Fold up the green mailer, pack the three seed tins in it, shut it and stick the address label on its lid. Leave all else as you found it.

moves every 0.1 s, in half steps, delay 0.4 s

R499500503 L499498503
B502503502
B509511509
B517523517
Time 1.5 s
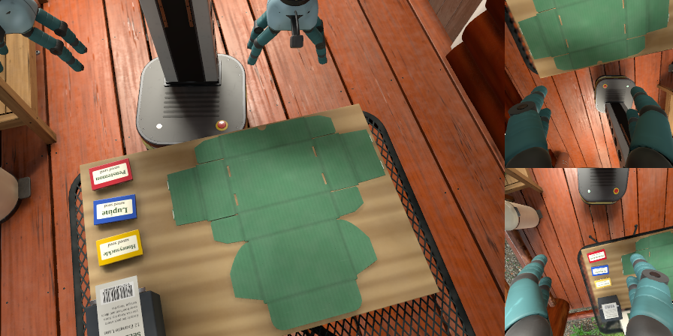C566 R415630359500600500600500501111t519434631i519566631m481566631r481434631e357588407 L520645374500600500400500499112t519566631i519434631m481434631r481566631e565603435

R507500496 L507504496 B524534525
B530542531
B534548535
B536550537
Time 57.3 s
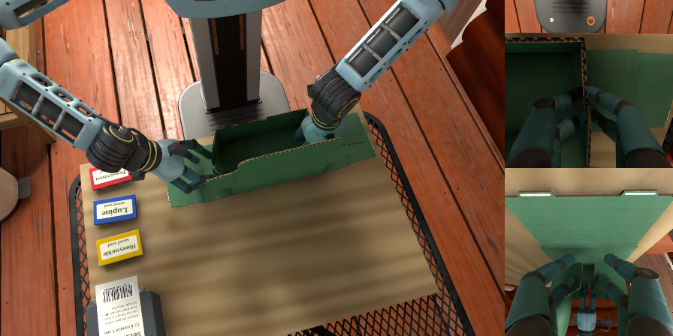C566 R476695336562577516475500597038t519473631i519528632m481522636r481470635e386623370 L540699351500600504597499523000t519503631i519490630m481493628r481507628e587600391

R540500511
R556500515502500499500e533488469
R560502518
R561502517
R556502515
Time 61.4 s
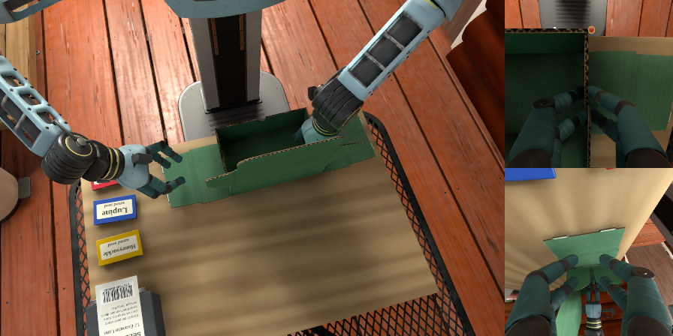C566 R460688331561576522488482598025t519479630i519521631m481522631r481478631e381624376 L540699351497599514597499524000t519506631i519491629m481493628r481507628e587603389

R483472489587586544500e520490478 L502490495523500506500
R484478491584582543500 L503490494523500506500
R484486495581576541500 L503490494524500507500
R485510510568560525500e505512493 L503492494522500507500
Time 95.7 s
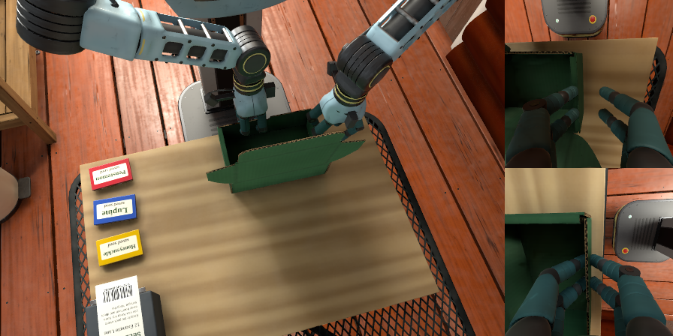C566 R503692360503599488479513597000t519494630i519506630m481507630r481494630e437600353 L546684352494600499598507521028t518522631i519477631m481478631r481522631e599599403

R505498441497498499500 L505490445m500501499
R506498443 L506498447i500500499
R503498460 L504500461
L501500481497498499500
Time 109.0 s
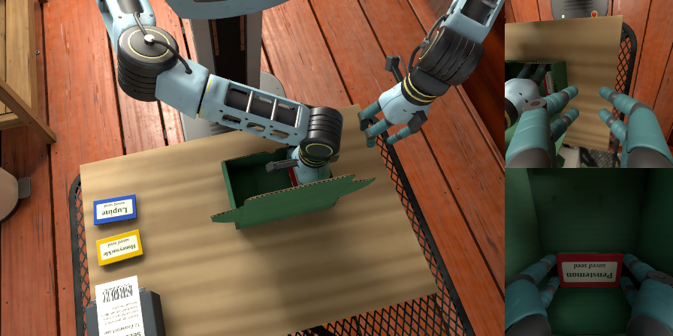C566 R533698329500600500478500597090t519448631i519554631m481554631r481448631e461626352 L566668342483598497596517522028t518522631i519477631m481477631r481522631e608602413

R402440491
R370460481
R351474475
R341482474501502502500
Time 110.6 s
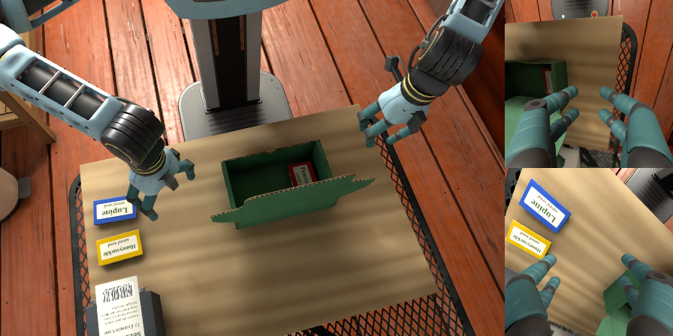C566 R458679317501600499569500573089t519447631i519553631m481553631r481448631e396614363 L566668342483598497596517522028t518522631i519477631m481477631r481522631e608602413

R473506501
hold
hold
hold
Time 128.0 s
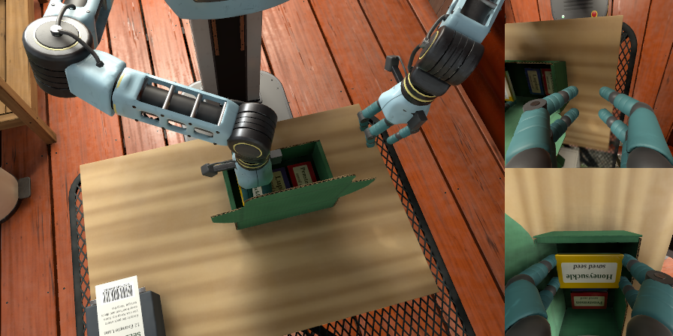C566 R503687323500600500477500597084t519451631i519551631m481551631r481450631e432617349 L566668342483598497596517522028t518522631i519477631m481477631r481522631e608602413

R499524503
hold
hold
hold
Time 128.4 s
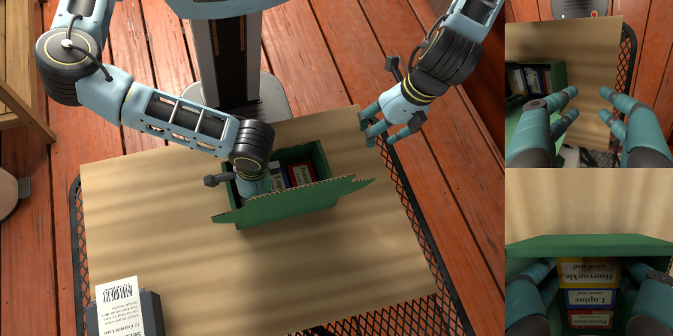C566 R503697322500600500477500597084t519451631i519551631m481551631r481450631e433622348 L566668342483598497596517522028t518522631i519477631m481477631r481522631e608602413

R498498501
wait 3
R498500501t500509501i500485501m500485501r500513501
Rt500502500i500498500m500498500r500502500
Rt500498500i500502500m500502500r500498500
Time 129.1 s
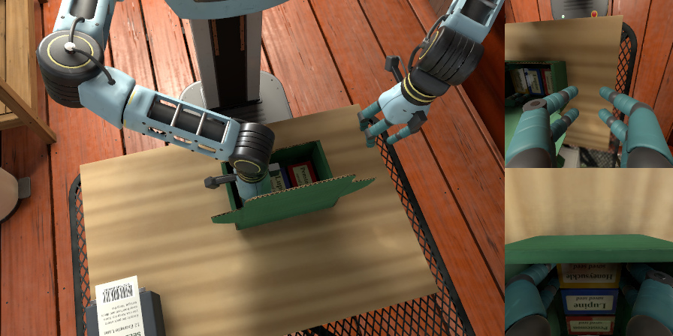C566 R503699322500600500477500597084t519451631i519551631m481551631r481450631e434624348 L566668342483598497596517522028t518522631i519477631m481477631r481522631e608602413

Rt500497500i500503500m500503500r500497500
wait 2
Rt500499500i500501500m500501500r500499500
Ri500501500
Rr500499500
R498498501i500501500
R498488501i500501500
R499462503
R496434505i500501500m500499500
R492414506t500499500i500499500r500501500
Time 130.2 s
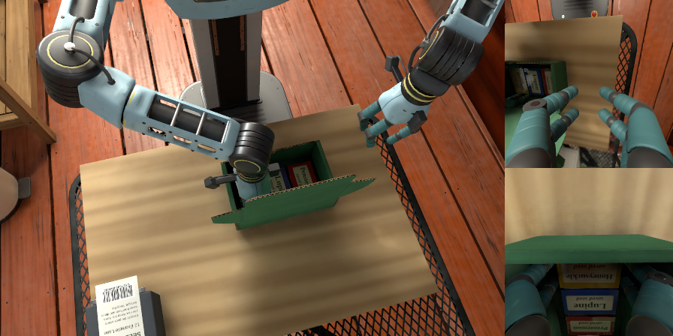C566 R503699322500600499477501597091t519447631i519554631m481554631r481446631e434624348 L566668342483598497596517522028t518522631i519477631m481477631r481522631e608602413

R480406509t500499500i500498500 L498492496496508502500
R456404512t500501500 L497480481490530503500
R433402511501500497500 L496468468483550507500
R418402503503500489500 L496460459480564509500
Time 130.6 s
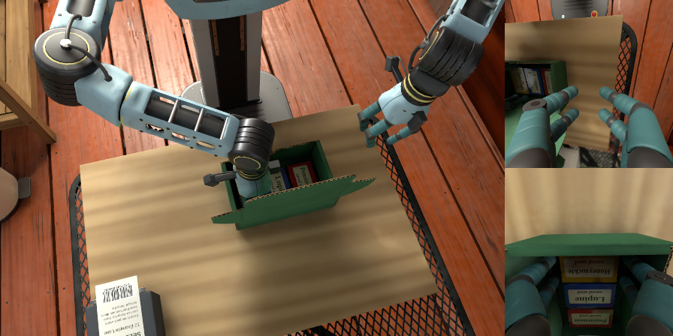C566 R503694322501600499477501597092t519447631i519555631m481554631r481446631e433621348 L566668342483598497596517522028t518522631i519477631m481477631r481522631e608602413

R411402495507500483500m500499500 L494458455478570510500
R410402489507500478500 L496458454478572510500
R415402484508498477500 L496458454477572508500
R422408478508498477500 L496458454477572508500
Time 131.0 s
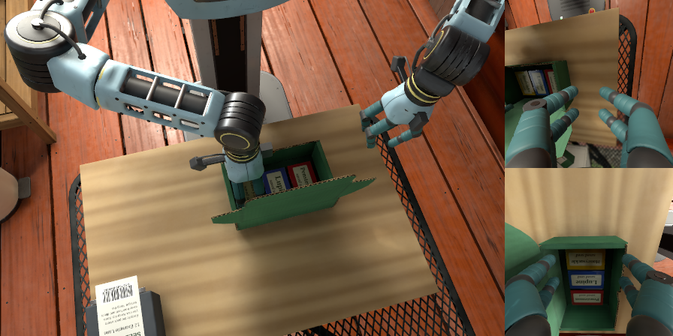C566 R498679324501600499477502597090t519447631i519553631m481554631r481447631e425614350 L566665340480598495598520508028t518522631i519477631m481477631r481522631e608603412

R441418466510500476500 L496458454475572509500
R472436443513500477500 L495458453476572510500
R501450422516502478500e540494481 L495460453476572510500
R520460410516500480500 L498460454478572510500
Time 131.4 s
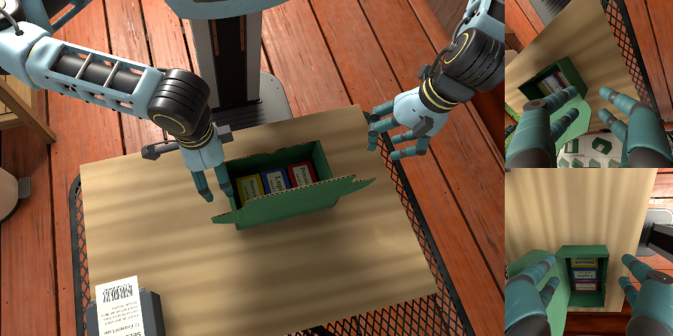C566 R484662322513599501477502597089t519447631i519553631m481553631r481447631e408612356 L565658332472596493591524466028t518522631i519477631m481477631r481522631e606605408

R527464406516502480500 L498460454478572510500
R529466405516502480500 L496458454475570509500
R526470421513502482500 L494464463478562510500
R517480450 L495476478485540506500
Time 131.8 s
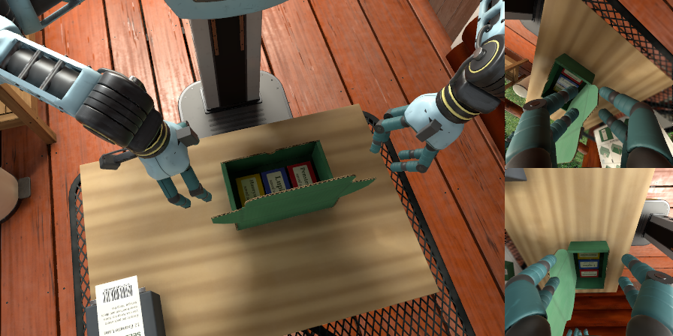C566 R477650314526596508477498597089t519447631i519553631m481553631r481447631e405611358 L564651324464593494567521429028t518522631i519477631m481477631r481522631e602606401

R509492479 L497488490492520502500
R503496496
hold
hold
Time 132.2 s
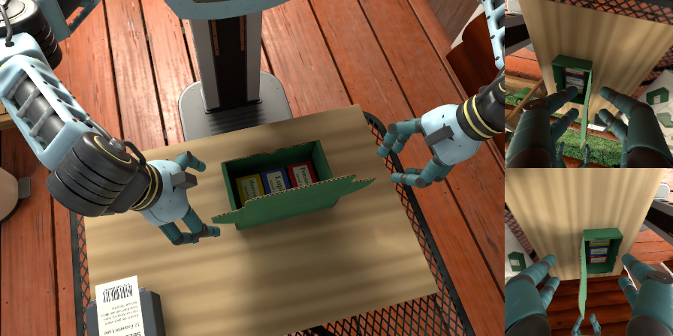C566 R482644298537591518477490597089t519447631i519553631m481553631r481447631e421611352 L563644316457590499532514406028t518522631i519477631m481477631r481522631e593608392

R506516503500500500500t500505500i500495500m500495500r500504500 L492516502
R513532507t500513500i500487500m500486500r500512500 L486532503
R517544511t500513500i500487500r500512500 L481544503
R517548511t500513500i500487500m500487500r500512500 L481548503
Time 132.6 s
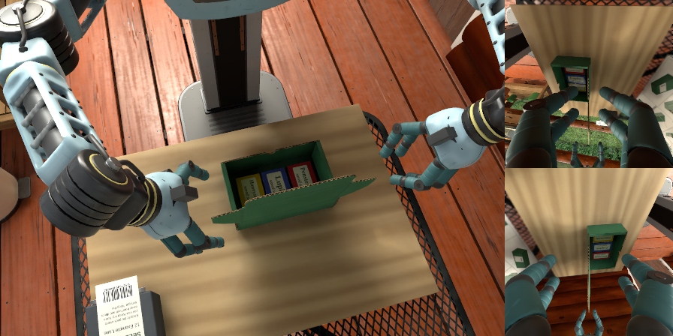C566 R483643295539590519477490597089t519447631i519553631m481553631r481447631e425611351 L563643314456590500523511403028t518522631i519477631m481477631r481522631e590608390

R517548511t500513500i500487500m500487500r500512500 L480548504e504510500
R517548511t500512500i500487500m500488500r500512500 L479548502e501512497
R517548511t500512500i500488500m500488500r500512500 L479548502
R519546510t500507500i500488500m500489500r500512500 L479546502
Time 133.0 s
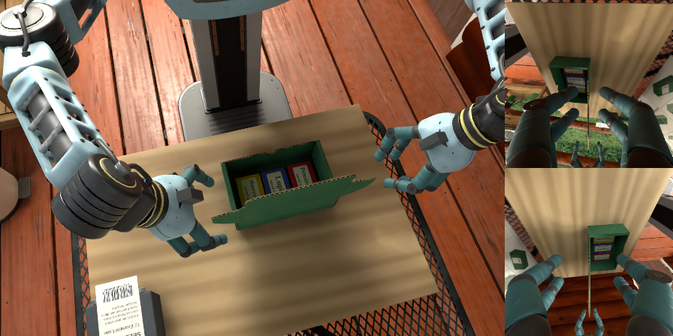C566 R485647296539590519477490597069t519458631i519544631m481543631r481455631e425612350 L561647314456590500523511403028t518522631i519477631m481477631r481522631e591609390

R519548510t500504500i500495500m500495500r500510500 L479546502500498500500
R517544511t500503500i500495500m500496500r500505500 L480544504
R512532510t500501500i500498500 L486532503
Rt500505499i500492498m500492498r500507498
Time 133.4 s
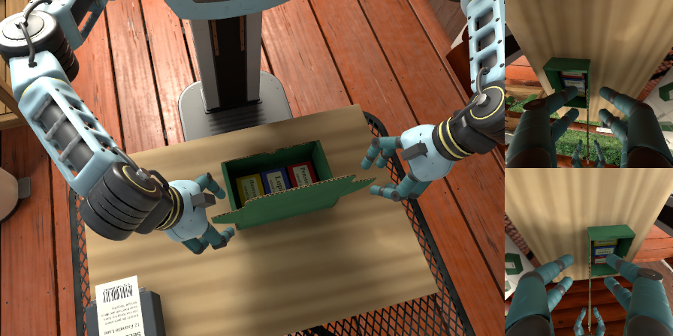C566 R488655297539590519477490597040t519473631i519530631m481529631r481469631e424616350 L558655314456590500523511403028t518522631i519477631m481477631r481522631e592611390

Rt500502499i500497499m500497499r500504499
R499500503500498500500t500507498i500490497m500491497r500511497
Rt500499501i500502501m500502501r500498501
hold
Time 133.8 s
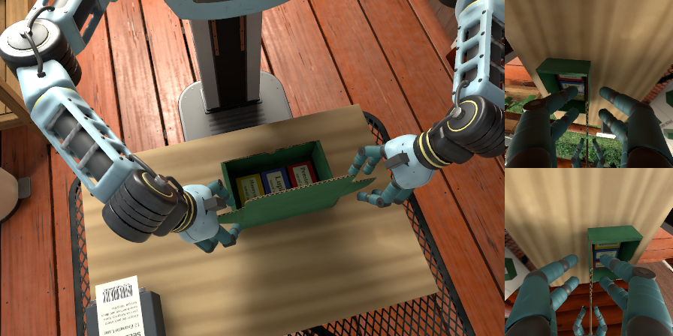C566 R491663298539590519477489597028t519478631i519523631m481523631r481477631e423619350 L555663314456590499524511404028t518522631i519477631m481477631r481522631e593614390

hold
R500498504500502500500t500504501i500497501m500498501r500503501 L500498504t500496501i500505500m500506500r500496501
R500496504501504502500i500496500 L498498505501496497500
R501496506501506502500t500505500i500496500m500496500r500505500 Lt500496500i500505500m500506500r500496500
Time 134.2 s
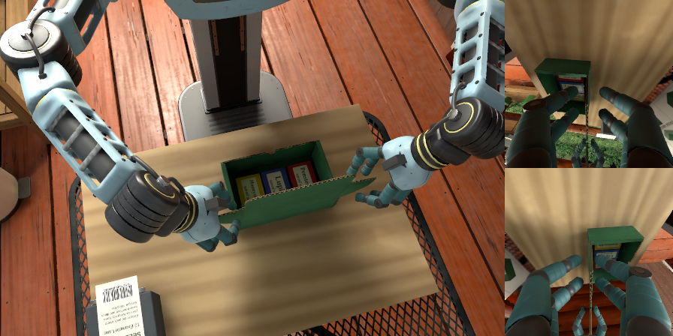C566 R491664298539590519476490597017t519483630i519516629m481517629r481484629e424619349 L554664314456590499524511404028t518522631i519477631m481477631r481522631e593614390

R498498505500506500500t500506500i500495500m500495500r500506500 L498498505501494497500t500494500i500505500m500506500r500495500
R498498505500510500500t500506500r500506500 L498498505500490500500t500494500i500505500m500506500r500495500
R498498508500516500500t500506500i500496500m500496500r500505500 L498498508500484500500t500495500i500505500m500506500r500495500
R498498513499526503500t500506500i500496500m500496500r500506500 L495498512501474497500t500494500i500505500m500506500r500495500
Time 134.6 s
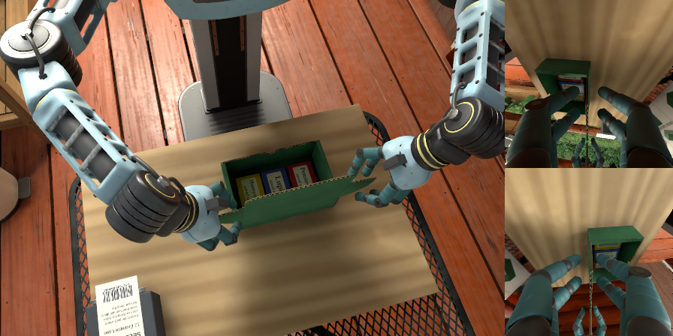C566 R491664299539590519477489597018t519483631i519517631m481518631r481482631e424619349 L554664314457590499524511404023t518519631i519480631m481481631r481520631e593614390

R499496514499538503500t500506500i500496500m500496500r500506500 L494496514500462496500t500494500i500505500m500506500r500495500
R500496521498554505500t500500499i500496500m500496500r500506499 L492496518502446495500t500494500i500505500m500506500r500495500
R501496527499570507500t500499499i500496500m500501500r500504500e455476517 L489496522501430493500t500500499i500505500m500501499r500495500
R505496531498584510500i500495500e460468519 L483496523502416492500i500505500r500495500
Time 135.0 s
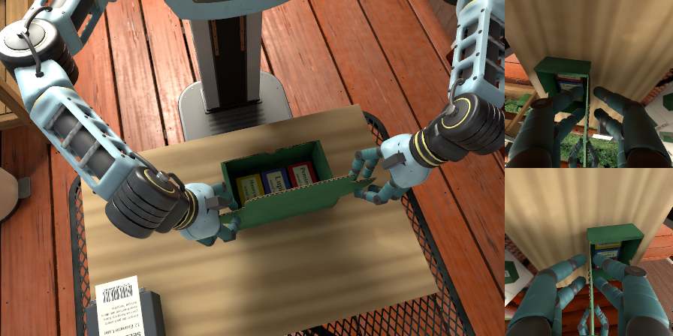C566 R491663299539590517483489598007t519490631i519513631m481514631r481489631e422619350 L554664315458591497530511405011t518513631i519486631m481488631r481515631e595614392

R509496534498594510500t500502499i500497500m500499499r500501500e470458520 L476496524502406490500i500504500r500495500
R514496531498598510500t500507498i500495498m500490497r500506497 L473496521503402489500t500492498i500505498m500509497r500496498
R518496529498600510500t500511496i500491495m500484494r500511494 L471496518503400489500t500487496i500509495m500516494r500491495
R523496526498600508500t500514494i500487492m500481492r500515492 L468496512502400490500t500484494i500513492m500520491r500486492
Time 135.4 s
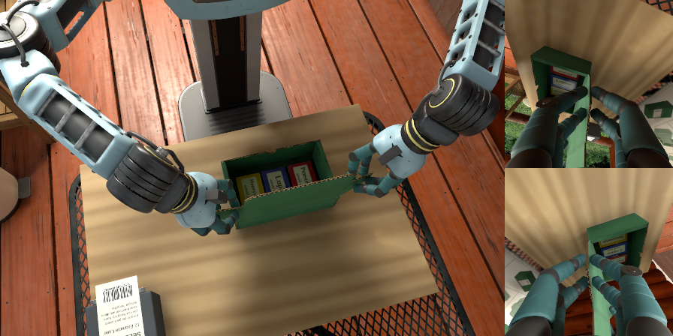C566 R491663301539592505511490599002t519490632i519508631m481512631r481494631e414617352 L553663317463592486555510417002t518510632i519491631m481490632r481509631e599610397

R524496524498598508500 L468496508502402490500t500487494i500514492m500518492
R526496518496592509500i500487493m500484493r500515492 L469496505502406490500t500488495m500516493r500485492e428446471
R525496514498586508500t500510495m500485493 L470496500502414492500i500515492r500486492e421454467
R524498510498574508500i500485492r500516491 L474498498501426493500
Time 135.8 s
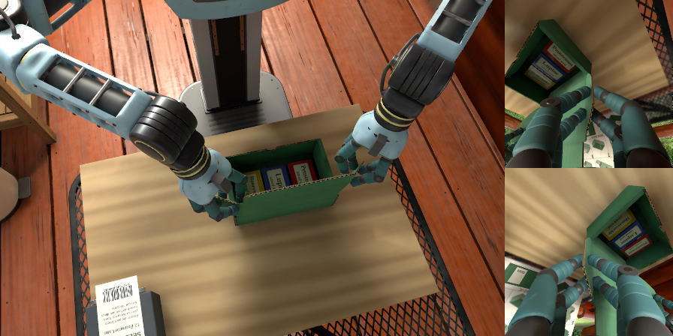C566 R493663306530594484562493578000t519490632i519505630m481511631r481496631e411610355 L550663320481594472591506459000t518510632i519495631m481491631r481506631e599601401

R519498506498560505500 L480498497501442493500
R514498504498538505500m500488494 L486498499500462496500
R508496502499520503500 Lm500514493r500484492
hold
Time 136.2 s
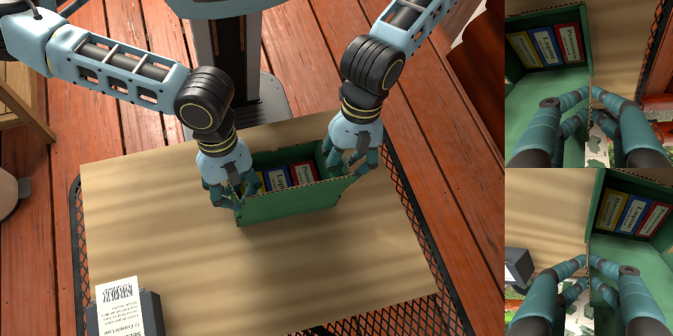C566 R496663309513595471594499535000t518492631i519506630m481509630r481495631e419603355 L545663321503595468599501512000t519509631i519495630m481493631r481507631e589592397

Ri500486492m500489495
hold
R501498502
R501498502500498500500t500505498i500493497m500495498r500509496 L498498501500504500500t500494498i500507497m500507497r500492497
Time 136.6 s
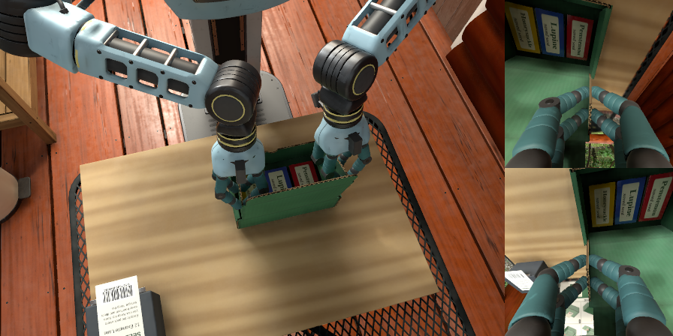C566 R498663309501595468600502509000t518492631i519506630m481508630r481494632e426600354 L543663320514595471592498538000t519508631i519495630m481494631r481508631e581589394

R499498503500494500500t500499500i500500501m500501500r500499500 L499498503500506500500t500501500i500501500m500499500r500499500
R498498501501490497500t500498500i500502500m500502500r500498500 L502498504501512502500t500502500i500498500m500498500r500502500
R496496502501484497500t500496500i500504500m500504500r500496500 L505496504501518502500t500504500i500496500m500496500r500504500
R492490502501476497500t500491500i500511500m500512501r500487499 L507490505499526503500t500509499i500488499m500488499r500510499
R488480502501464497500t501488499i500512500m500516501r500485498 L510480506499536503500t500512499i500486500m500487500r500514499
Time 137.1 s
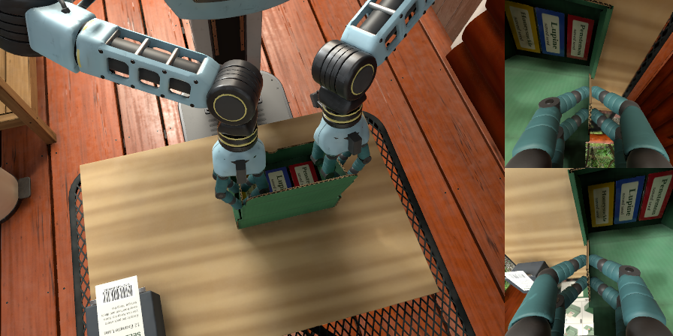C566 R498663309501595468600502509000t518492631i519506630m481508630r481493632e427600354 L543663320514595471592498538000t519509631i519494631m481493631r481508631e581589394

R481464503502456495500t501489499i500510500m500512501r500490499 L513464511498544505500t500511499m500490500r500509500
R476446506502448495500t501493499m500503501r500496500 L517446518499552507500t500507499r500504500
R468426508502444495500m500499500 L524426524499556507500
R461410512502442495500t500501500m500498500 L529410530499558507500t500500499
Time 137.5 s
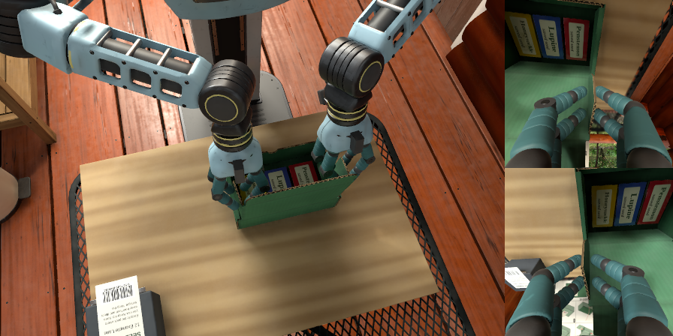C566 R498662309506595469598500519014t518483632i519513631m481515630r481485632e424601354 L544662320510595469596499528014t519517631i519487631m481486631r481515631e583590396

R475406509503434501500t500504501r500501500 L532416517505542518500t500496500
R508410502504422512500 L528438492521512539500t500495501
R543420495505412522500t500503500 L524462469535484556500
R564432488506406528500 L523478454543468568500
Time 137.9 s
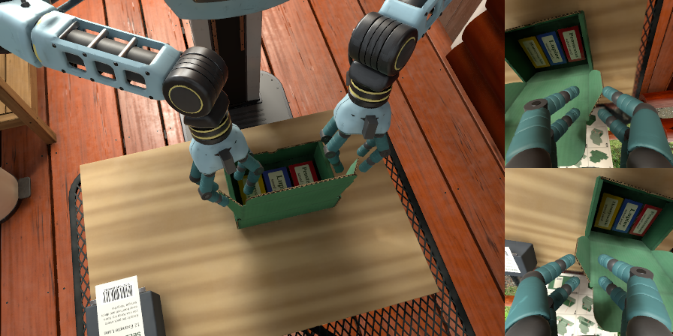C566 R494652310518595473588497548030t519474630i519520631m481522631r481478631e416602356 L547652323497595468600503498031t519526630i519479631m481479631r481521631e592591402

R579448483505404531500 L521482450545464571500
R590468477505404531500 L519482451545462571500
R599486472499404528500 L513486461538468559500
R602500470486404521500 L508492477524480537500
